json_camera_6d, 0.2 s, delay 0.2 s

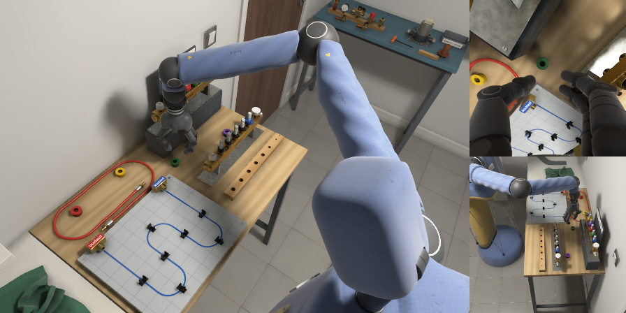R -217 -37 1343, -8 67 74, 100 4 7, 45, tips 0 -34 176, 15 33 178, -15 33 178. Camera 1118, 9 -66 -75
{"arm": {"position": [-0.217, -0.037, 1.343], "rotation": [-0.016, -0.745, 0.667, 0.997, 0.040, 0.069], "gripper": 0.045, "thumb": [0.000, -0.034, 0.176], "index": [0.015, 0.033, 0.178], "middle": [-0.015, 0.033, 0.178]}}

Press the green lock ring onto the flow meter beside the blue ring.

{"arm": {"position": [-0.240, -0.009, 1.393], "rotation": [-0.051, -0.750, 0.660, 0.995, 0.021, 0.101], "gripper": 0.046, "thumb": [0.000, -0.034, 0.176], "index": [0.015, 0.033, 0.178], "middle": [-0.015, 0.034, 0.178]}}
